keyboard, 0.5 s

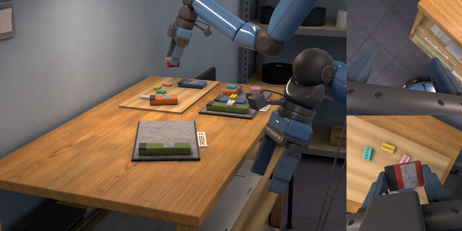R -9 401 1861, -33 94 6, -17 -13 98, 62. L 175 434 927, -37 92 -14, -16 8 98, 94. Base. Camera 512, 0 31 95, 100 2 0

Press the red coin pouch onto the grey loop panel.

R> d6 s116 k1 e2 l1 x9
